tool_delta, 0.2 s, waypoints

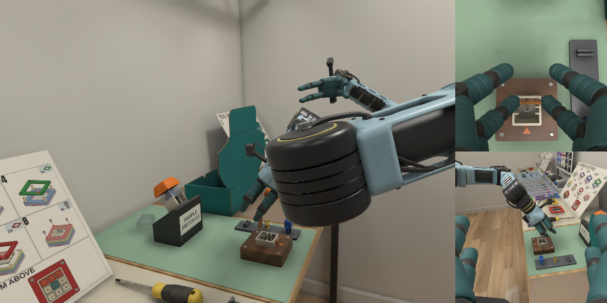R 287 27 933, -52 13 -85, -84 8 53, 112, tips 19 -66 131, 19 66 131, -19 66 131, -19 -66 131. L 50 275 662, -48 84 25, 45 -1 89, 33, tips 19 25 131, 19 -24 131, -19 -19 131, -19 18 132. Base. Camera 378, -1 21 98, 100 5 0

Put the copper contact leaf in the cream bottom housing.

R500500500 L491494506501499500500t500500500i500500500m500504499r500496499
